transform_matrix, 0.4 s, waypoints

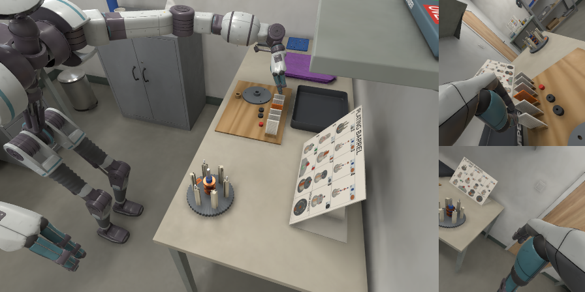R 516 -496 339, 0 0 -100, 100 0 0, 119, tips 21 -14 152, 30 130 154, 6 130 155. L 912 478 141, 30 -14 -94, -20 96 -21, 2, tips 22 -41 153, 24 -74 155, 8 -54 93. Base. Camera 915 -585 844, -20 65 -73, 96 27 -2
right matrix: 0.000 1.000 -0.001 0.516 1.000 0.000 -0.001 -0.496 -0.001 -0.001 -1.000 0.339; gripper: 0.119; thumb: 0.021 -0.014 0.152; index: 0.030 0.130 0.154; middle: 0.006 0.130 0.155
left matrix: -0.931 -0.199 0.305 0.912 -0.251 0.958 -0.139 0.478 -0.264 -0.206 -0.942 0.141; gripper: 0.002; thumb: 0.022 -0.041 0.153; index: 0.024 -0.074 0.155; middle: 0.008 -0.054 0.093
base: 0.000 0.000 0.000

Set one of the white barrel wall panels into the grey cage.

right matrix: -0.001 1.000 0.000 0.515 1.000 0.001 0.000 -0.496 0.000 0.000 -1.000 0.340
left matrix: -0.934 -0.197 0.299 0.912 -0.244 0.962 -0.126 0.480 -0.263 -0.191 -0.946 0.138; gripper: 0.004; index: 0.024 -0.075 0.155; middle: 0.008 -0.055 0.093
